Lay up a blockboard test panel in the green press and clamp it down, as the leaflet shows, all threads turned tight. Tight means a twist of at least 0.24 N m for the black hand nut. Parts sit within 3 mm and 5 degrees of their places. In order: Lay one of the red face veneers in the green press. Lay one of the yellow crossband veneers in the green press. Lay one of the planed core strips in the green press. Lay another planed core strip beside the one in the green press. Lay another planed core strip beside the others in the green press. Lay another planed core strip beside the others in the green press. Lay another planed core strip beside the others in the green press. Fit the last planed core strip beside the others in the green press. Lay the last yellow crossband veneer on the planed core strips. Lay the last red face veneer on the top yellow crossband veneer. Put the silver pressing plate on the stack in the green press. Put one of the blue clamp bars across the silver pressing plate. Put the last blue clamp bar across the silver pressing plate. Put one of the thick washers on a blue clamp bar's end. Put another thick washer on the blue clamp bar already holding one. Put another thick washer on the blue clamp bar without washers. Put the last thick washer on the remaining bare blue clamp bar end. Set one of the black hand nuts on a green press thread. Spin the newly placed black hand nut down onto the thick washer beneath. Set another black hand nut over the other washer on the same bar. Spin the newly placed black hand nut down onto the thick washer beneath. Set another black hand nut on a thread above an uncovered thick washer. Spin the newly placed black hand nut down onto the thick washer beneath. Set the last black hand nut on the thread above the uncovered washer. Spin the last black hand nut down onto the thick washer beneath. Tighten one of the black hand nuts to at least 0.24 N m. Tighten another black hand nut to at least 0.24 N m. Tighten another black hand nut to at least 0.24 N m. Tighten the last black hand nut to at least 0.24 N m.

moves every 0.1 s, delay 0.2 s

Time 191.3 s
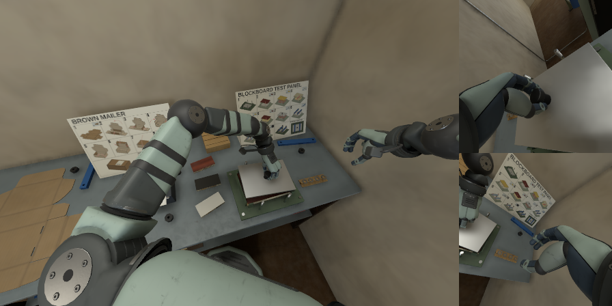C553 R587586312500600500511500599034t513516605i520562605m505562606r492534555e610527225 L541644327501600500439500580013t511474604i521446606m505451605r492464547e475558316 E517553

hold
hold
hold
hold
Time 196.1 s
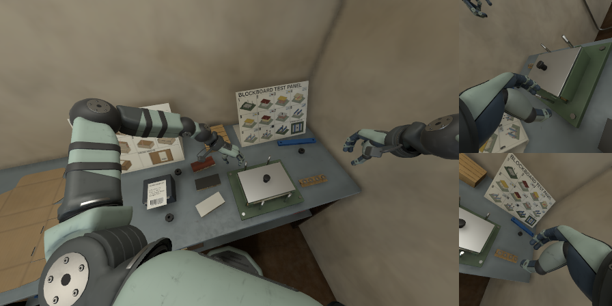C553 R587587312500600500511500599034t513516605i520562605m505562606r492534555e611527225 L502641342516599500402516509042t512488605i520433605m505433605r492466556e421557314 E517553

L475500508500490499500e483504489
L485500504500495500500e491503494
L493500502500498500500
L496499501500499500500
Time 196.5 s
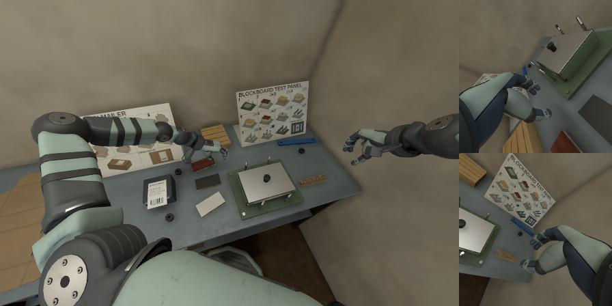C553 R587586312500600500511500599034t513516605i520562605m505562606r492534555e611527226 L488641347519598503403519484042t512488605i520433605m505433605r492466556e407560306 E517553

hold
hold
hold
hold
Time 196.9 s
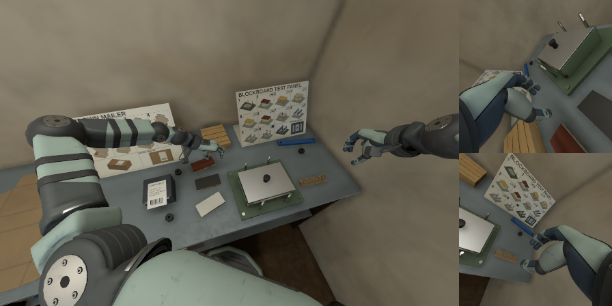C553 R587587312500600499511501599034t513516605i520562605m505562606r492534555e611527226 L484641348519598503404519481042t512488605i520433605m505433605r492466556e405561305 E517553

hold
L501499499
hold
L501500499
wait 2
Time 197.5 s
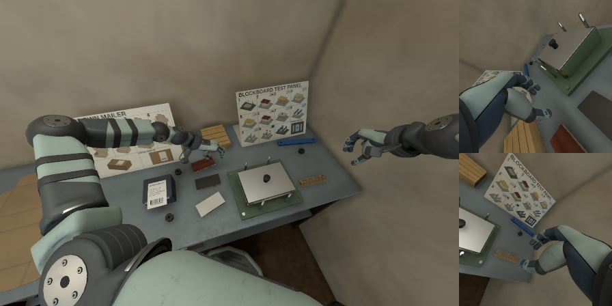C553 R587587312500600500511500599034t513516605i520562605m505562606r492534555e611527226 L485641348519598503404519481042t512488605i520433605m505433605r492466556e406560305 E517553

hold
B498504500
B494510500
L498499498 B490518500
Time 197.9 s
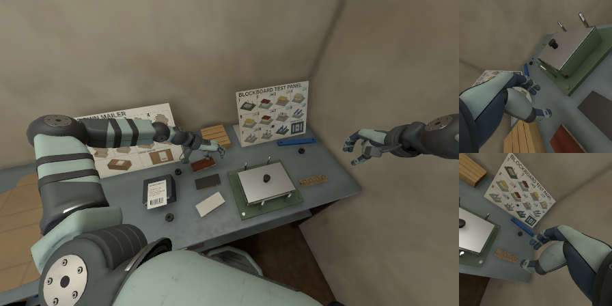C553 R587587312500600500511500599034t513516605i520562605m505562606r492534555e611527226 L485641349519598503404519481042t512488605i520433605m505433605r492466556e406561305 E517553

B487525500
B484532500
B480538500
B477544499
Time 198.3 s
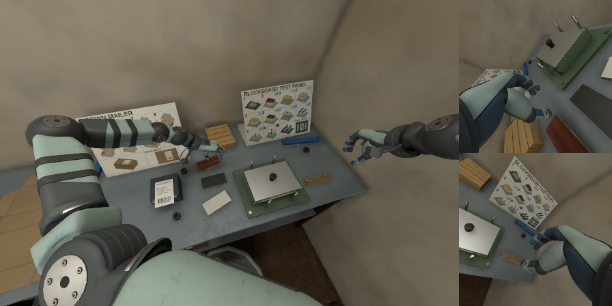C553 R587587312500600500511500599034t513516605i520562605m505562606r492534555e611527226 L484641348518598504404519481042t512488605i520433605m505433605r492466556e406561305 E517553

B474549499
B472552500
B471556500
B470558499
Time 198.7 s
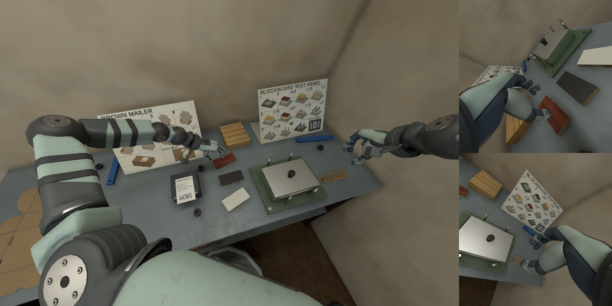C553 R587587312500600499511501599034t513516605i520562605m505562606r492534555e613527226 L484641348519598503404519481042t512488605i520433605m505433605r492466556e408560306 E517553

B468560499
B468561500
B468561500
B469559499
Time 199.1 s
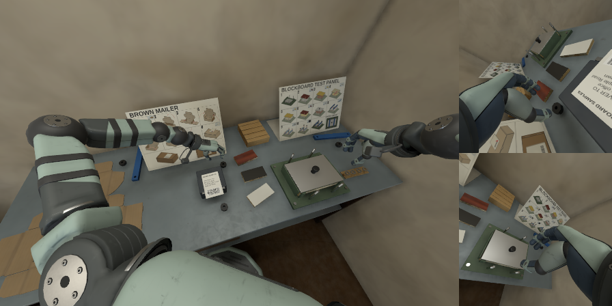C553 R587587312500600499511501599034t513516605i520562605m505562606r492534555e615527226 L485641348519598503404519481042t512488605i520433605m505433605r492466556e409561306 E517553

B470557499
B471554500
B473550500
B476546500
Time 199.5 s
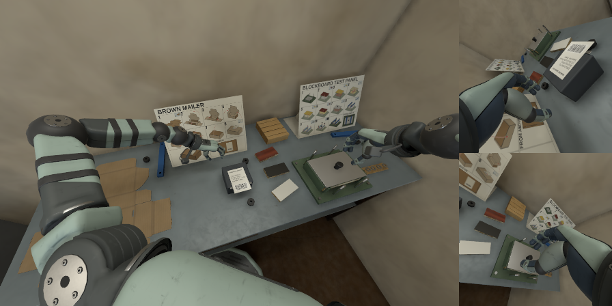C553 R587586313500600500511500599034t513516605i520562605m505562606r492534555e615527226 L485641348519598503404519481042t512488605i520433605m505433605r492466556e410561306 E517553

B478541500
B481535499
B485529499
B489522500
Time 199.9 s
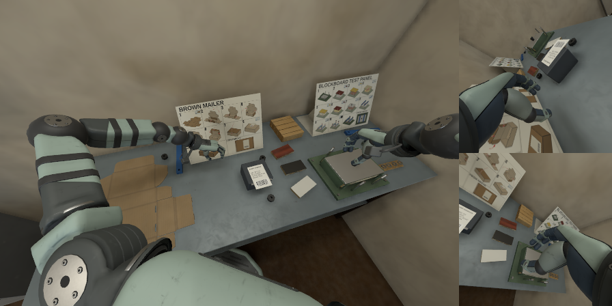C553 R588586313500600499511500599034t513516605i520562605m505562606r492534555e614527226 L485641349519598503404519481042t512488605i520433605m505433605r492466556e409561306 E517553

B492514500
B496507500
hold
hold
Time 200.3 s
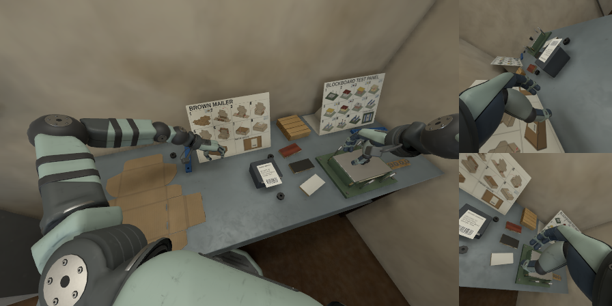C553 R588586313500600499511500599034t513516605i520562605m505562606r492534555e613527226 L486641349519598503404519481042t512488605i520433605m505433605r492466556e408561306 E517553

hold
hold
hold
L495499487
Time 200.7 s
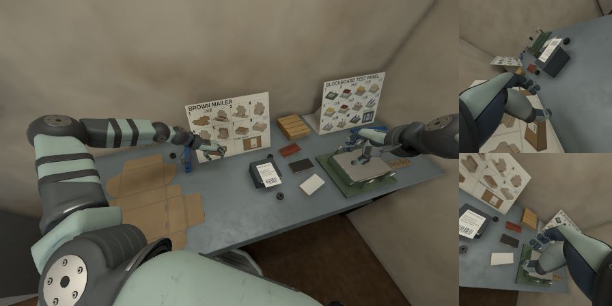C553 R587587312500600499511501599034t513516605i520562605m505562606r492534555e610527226 L485641348519598503404519481042t512488605i520433605m505433605r492466556e405561305 E517553

L492500476
L483502468
L474504465
L467508476
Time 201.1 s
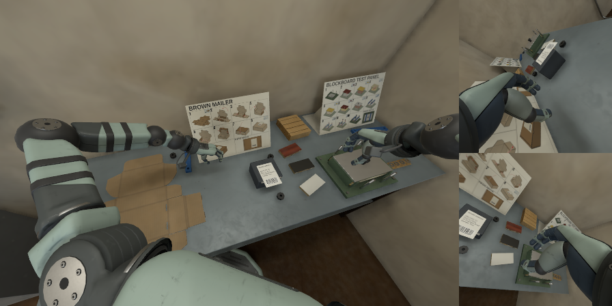C553 R587587312500600500511500599034t513516605i520562605m505562606r492534555e611527225 L482641342519598504404519481042t512488605i520433605m505433605r492466556e402561302 E517553

L461512492
L457514507
L456516518
L456516523
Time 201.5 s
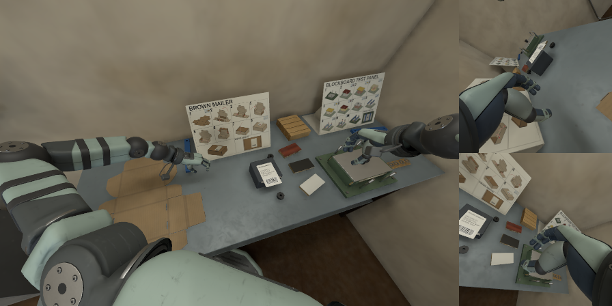C553 R587586313500600500511500599034t513516605i520562605m505562606r492534555e611527226 L467645335519598504404519481042t512488605i520433605m505433605r492466556e391565291 E517553

L457515524
L460514526
L464513530
L472511537501499500500
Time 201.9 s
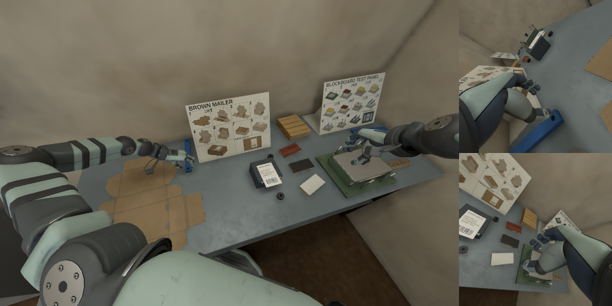C553 R587587313500600499511501599034t513516605i520562605m505562606r492534555e611527226 L447653345519598503404519481042t512488605i520433605m505433605r492466556e390567289 E517553

L482509542
L493506543
L502502540
L505500529
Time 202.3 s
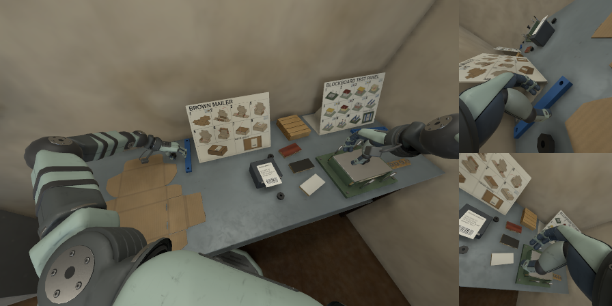C553 R587586313500600500511500599034t513516605i520562605m505562606r492534555e611527226 L436658362519598504404520481042t512488605i520433605m505433605r492466556e398571299 E517553

L505498517
L503498509
L501498504
hold
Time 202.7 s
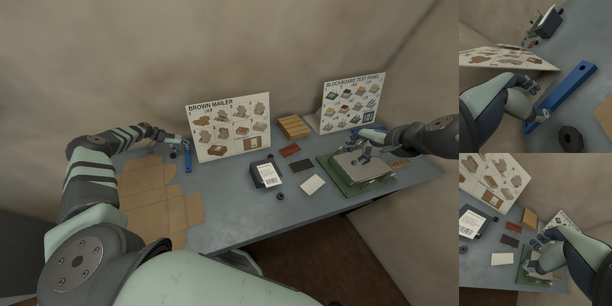C553 R587587312500600500511500599034t513516605i520562605m505562606r492534555e611527225 L438658374519598504404520481042t512488605i520433605m505433605r492466556e408579307 E517553

hold
hold
L501499499
L501501499
L505511498500500501500
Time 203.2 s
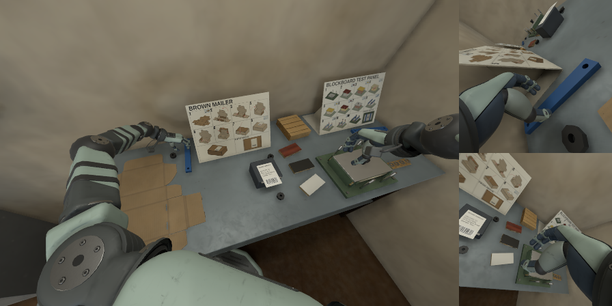C553 R587586312500600500511500599034t513516605i520562605m505562606r492534555e611527225 L438658375519598504404520480042t512488605i520433605m505433605r492466556e409580308 E517553

L509522498
L509523499
L506518499
L503510499
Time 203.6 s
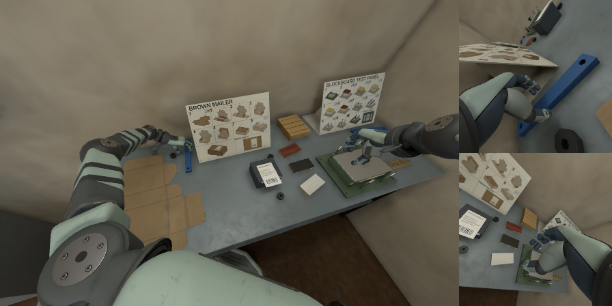C553 R587586312500600500511500599034t513516605i520562605m505562606r492534555e611527226 L441665375518598504404519480042t512488605i520433605m505433605r492466556e412584309 E517553

hold
L501500498
Lt500498500i500501500m500501500
Lt500495500i500505500m500505500
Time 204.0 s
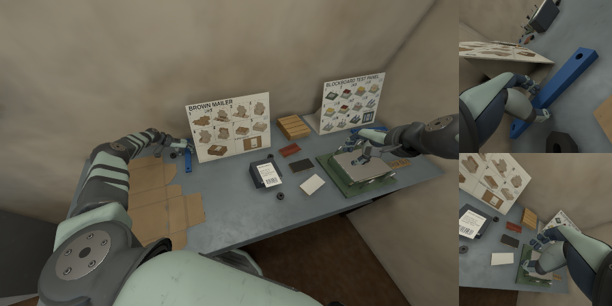C553 R587586312500600500511500599034t513516605i520562605m505562606r492534555e611527226 L442669375518598504404519480042t512488605i520433605m505433605r492466556e415589310 E517553

Lt500491500i500508500m500508500
Lt500488500i500510500m500510500
Lt500489500i500511500m500511500
Lt501498499i499500500m500501499
Lt501489497i499503499m499503498r500500498
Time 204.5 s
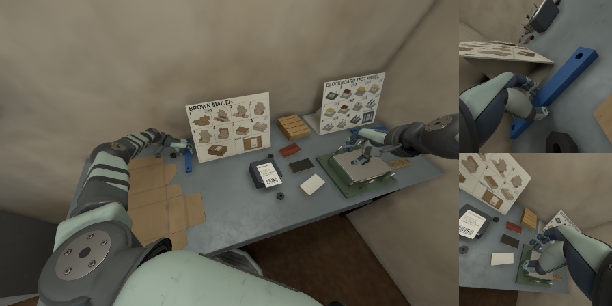C553 R587587312500600500511500599034t513516605i520562605m505562606r492534555e611527226 L442669375518598504404519480031t512483605i520439605m505439605r492466556e415589310 E517553

Lt502481493i499506497m499506496
Lt502481494i499508498m500508497r500500497
Lt502480494i499512497m500512496
Lr500500498
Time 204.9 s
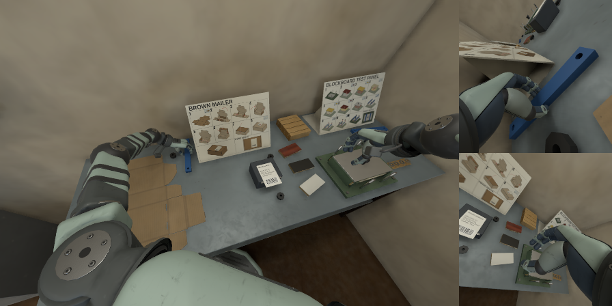C553 R587586312500600499511501599034t513516605i520562605m505562606r492534555e611527226 L442669375518598504404519480026t512479604i520441605m505441605r492466554e415589310 E517553

Lr500500498
Lm499511497r500500498
hold
Li499510498r500500498
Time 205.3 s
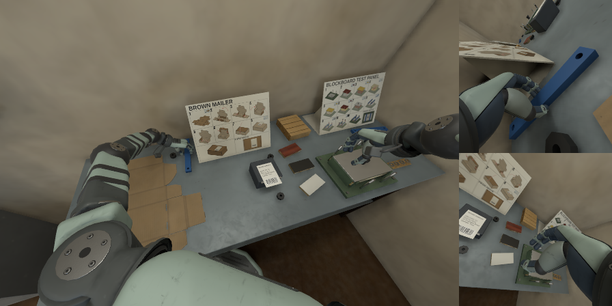C553 R587586312500600500511500599034t513516605i520562605m505562606r492534555e611527225 L442669375518598504404519480025t512479604i520442605m505442605r492466551e414589310 E517553

L499493498
L496483498
L493469496t502479494m500510496r500499498
L491457492500502500500
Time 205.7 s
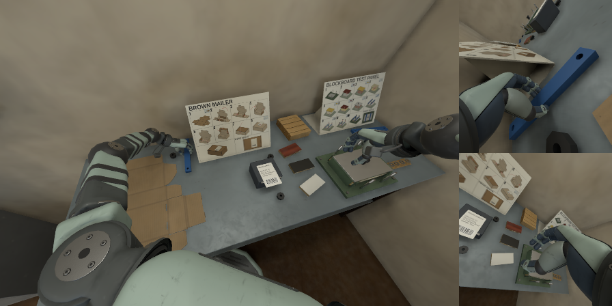C553 R587586312500600499511501599034t513516605i520562605m505562606r492534555e611527225 L441667375518598504404519480025t512480604i520442605m505442605r492466549e414588310 E517553

L494453486500503500500
L500458478500503500500e478463484
L507468469500504500500r500499499
L514478461499504500500
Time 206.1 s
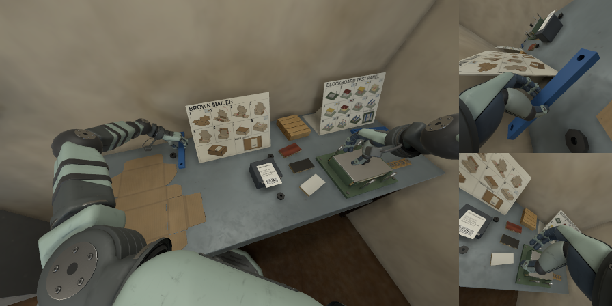C553 R587586312500600499511501599034t513516605i520562605m505562606r492534555e611527225 L438650371518598504403519483025t512480604i520442605m505442605r492465547e406573306 E517553

L520487457499504500500
L525493456500505500500
L530496458500505500500
L535497462500505500500
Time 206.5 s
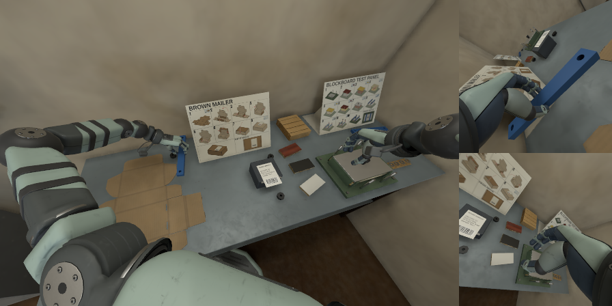C553 R587586312500600499511501599034t513516605i520562605m505562606r492534555e611527226 L445643354518598502402519489025t512480604i520442605m505442605r492464547e396561296 E517553

L540497469500504500500e499500499
L545496477500504500500
L546497484499504500500
L544497491499503500500
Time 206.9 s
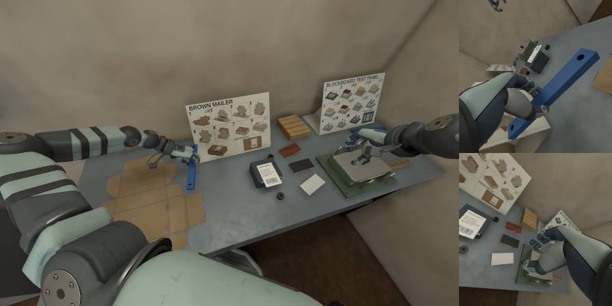C553 R587586313500600500511500599034t513516605i520562605m505562606r492534555e611527226 L461642339518598502402518495025t512480604i520442605m505442605r492464547e393560292 E517553

L536497495500502500500
L524497496
L513497497500501499500
L506498498
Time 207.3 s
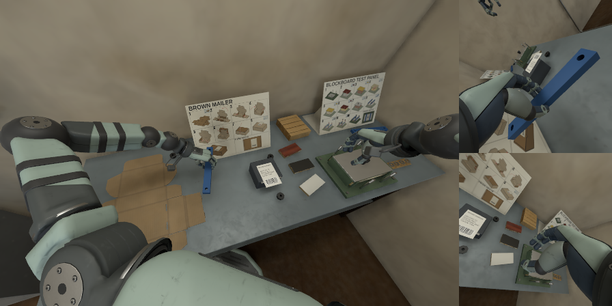C553 R587587312500600499511501599034t513516605i520562605m505562606r492534555e611527226 L478642336518598500402518499025t512480604i520442605m505442605r492464547e400557300 E517553

L502498499
L501498499
hold
hold
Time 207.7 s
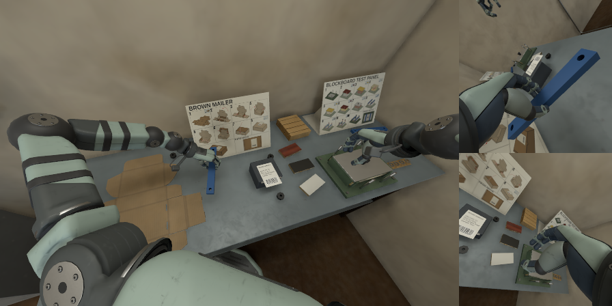C553 R587587312500600500511500599034t513516605i520562605m505562606r492534555e611527226 L481641336519598500402519500025t512480604i520442605m505442605r492464547e403557302 E517553

hold
B501499500
B503494501
B505488503
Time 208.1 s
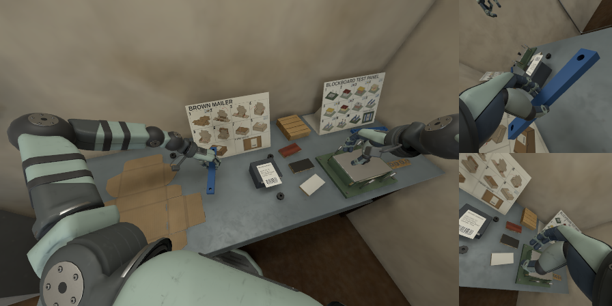C553 R587587312500600500511500599034t513516605i520562605m505562606r492534555e611527226 L481641336519598500402519500025t512480604i520442605m505442605r492464547e403557302 E517553

B508482505
B511477506
B514471508
B516465509
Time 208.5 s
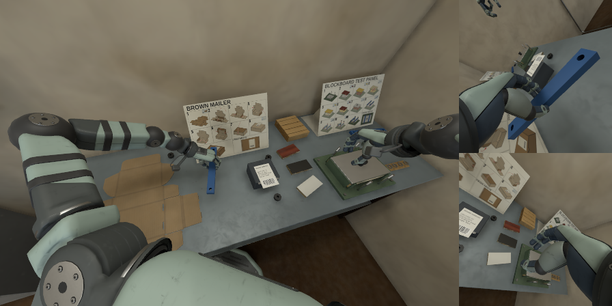C553 R588586313500600500511500599034t513516605i520562605m505562606r492534555e611527225 L482641336519598500402519500025t512480604i520442605m505442605r492464547e403557302 E517553

Li498510497r500499500 B518460511
B521456512
B523453513
B524449513
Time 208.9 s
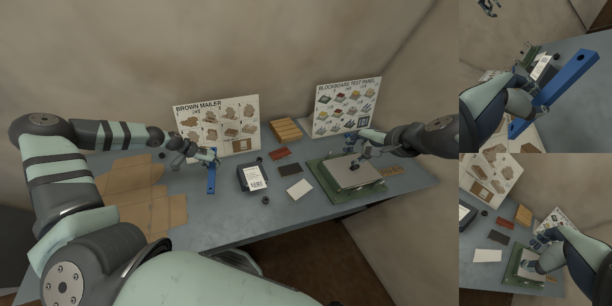C553 R588587313500600499511501599034t513516605i520562605m505562606r492534555e609527225 L482641336519598500402519500025t512480604i520442605m505442605r492464546e402557302 E517553

B526445514
B528441516
B529439516
B530438516
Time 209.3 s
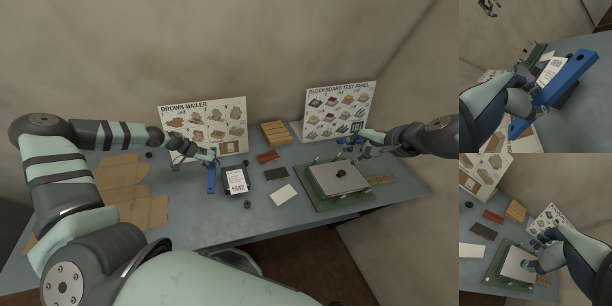C553 R587586313500600500511500599034t513516605i520562605m505562606r492534555e608527225 L482641336519598500402519500025t512480604i519442605m505442605r492463546e401557302 E517553

B530437517
B530436517
B530436517
B531437517
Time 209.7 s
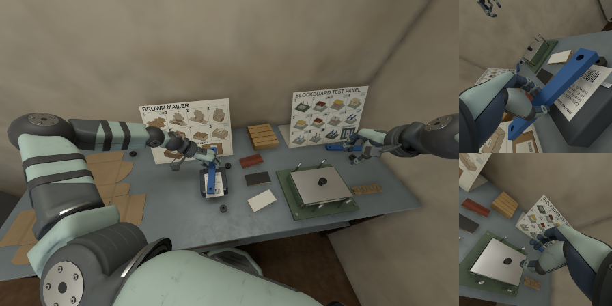C553 R587587313500600499511501599034t513516605i520562605m505562606r492534555e607527224 L481641336519598500402519500025t512480604i519442605m505442605r492463546e400557302 E517553

B530438517
B529439516
B528442516
B526445515
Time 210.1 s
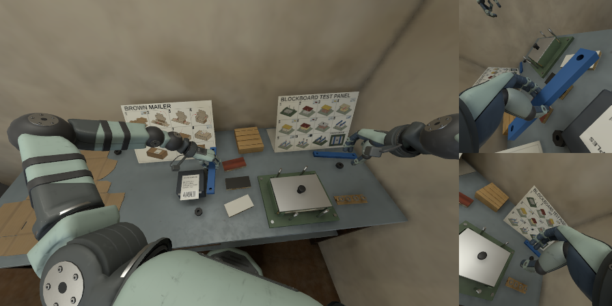C553 R587587312500600500511501599034t513516605i520562605m505562606r492534555e607527224 L481641336519598500402519500025t512480604i519442605m505442605r492463546e399557302 E517553

B525447514
B523451513
B521455512
B519459510
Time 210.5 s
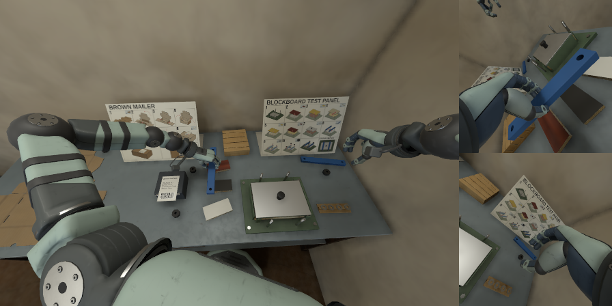C553 R587587312500600500511501599034t513516605i520562605m505562606r492534555e611527225 L481641335518598500402518500025t512480604i519442605m505442605r492463546e403557302 E517553

B517465509
B514470508
B511475507
B509481505
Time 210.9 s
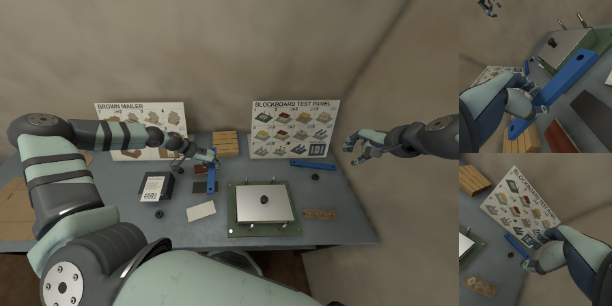C553 R587587312500600500511501599034t513516605i520562605m505562606r492534555e608527225 L481641335518598500402518500025t512480604i519442605m505442605r492463546e400557302 E517553

B506487504
B503493502
hold
hold
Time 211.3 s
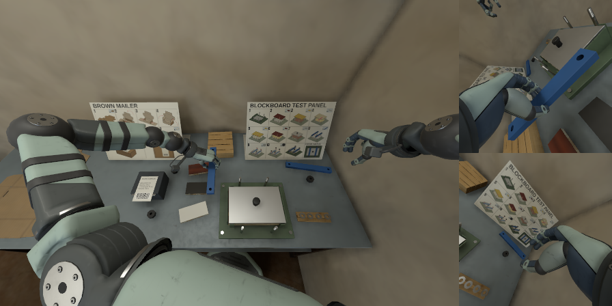C553 R587587312500600500511501599034t513516605i520562605m505562606r492534555e610527225 L481641335518598500402518500025t512480604i519442605m505442605r492463546e401557302 E517553

hold
hold
Lt501479493m500509497
hold
